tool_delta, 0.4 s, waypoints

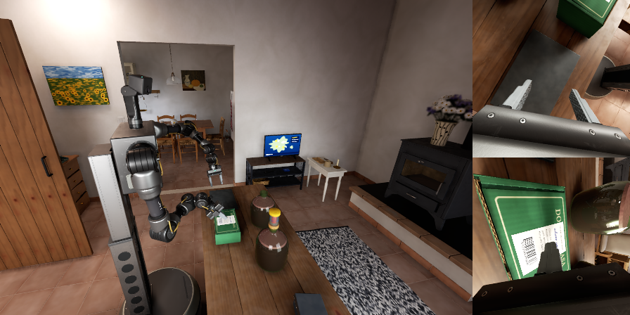R -72 829 1045, 64 75 19, 71 -67 22, 0. L -155 779 1389, 19 92 -35, -88 0 -47, 75. Base. Camera 930, 0 37 93, 100 0 0

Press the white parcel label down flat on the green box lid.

R503475480500500499501 L500501500501500500500 B501500500
